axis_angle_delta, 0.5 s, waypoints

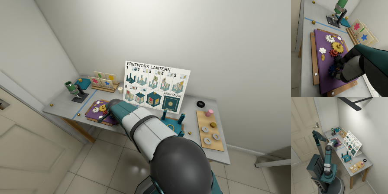R -7 653 35, -9 0 -100, 4 100 0, 5, tips 15 33 124, 15 61 125, 7 45 62. Base. Head 56 49. Camera -17 238 622, 36 55 -76, 83 -55 0

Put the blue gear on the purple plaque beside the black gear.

position: 0.0 0.0 0.1; gripper: 1.0; thumb: 0.0 -0.4 0.0; index: 0.0 0.3 0.0; middle: 0.0 0.0 0.0
head: -0.2 0.0
